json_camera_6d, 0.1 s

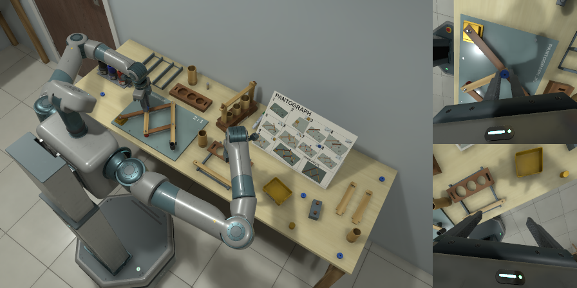R 72 114 1522, 0 55 83, 37 78 -51, 128. L -361 -189 1892, 0 55 83, 20 -81 54, 23. Base. Camera 1534, 0 -55 -83
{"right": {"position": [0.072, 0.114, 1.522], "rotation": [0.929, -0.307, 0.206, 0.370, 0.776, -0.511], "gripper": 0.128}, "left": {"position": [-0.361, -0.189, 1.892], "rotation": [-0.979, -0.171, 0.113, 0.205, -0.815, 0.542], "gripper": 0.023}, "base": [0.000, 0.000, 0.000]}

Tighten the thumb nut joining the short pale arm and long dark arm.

{"right": {"position": [0.072, 0.114, 1.522], "rotation": [0.929, -0.307, 0.206, 0.370, 0.775, -0.512], "gripper": 0.128}, "left": {"position": [-0.362, -0.190, 1.893], "rotation": [-0.632, -0.649, 0.424, 0.775, -0.531, 0.342], "gripper": 0.012}, "base": [0.000, 0.000, 0.000]}
